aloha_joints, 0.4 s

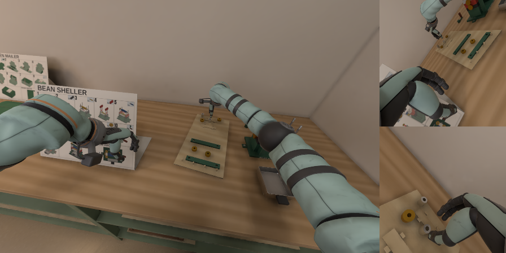R joints 83 41 -50 43 70 -78 64, 747 -313 69, 0 -1 -100, 93 -37 0, 31, tips 13 18 104, 20 61 105, 5 62 105. L joints 75 56 -40 125 102 -100 69, 460 85 162, 0 0 -100, -76 65 0, 30, tips 12 -18 105, 20 -61 105, 5 -61 105. Torso joints 204. Base. Camera 175 -23 476, 75 -22 -63, -24 -97 4
[1.302, 0.980, -0.696, 2.174, 1.772, -1.737, 1.211, 0.37, 0.012, -0.018, 0.105, 0.020, -0.061, 0.105, 0.005, -0.061, 0.105, 1.444, 0.723, -0.881, 0.757, 1.223, -1.363, 1.117, 0.39, 0.013, 0.018, 0.104, 0.020, 0.061, 0.105, 0.005, 0.062, 0.105, 0.204, 0.000, 0.000, 0.000]

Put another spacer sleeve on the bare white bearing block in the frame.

[1.302, 0.980, -0.696, 2.174, 1.772, -1.737, 1.210, 0.37, 0.012, -0.019, 0.105, 0.020, -0.061, 0.105, 0.005, -0.060, 0.105, 1.428, 0.711, -0.886, 0.744, 1.206, -1.332, 1.110, 0.39, 0.013, 0.018, 0.104, 0.020, 0.061, 0.105, 0.005, 0.062, 0.105, 0.204, 0.000, 0.000, 0.001]
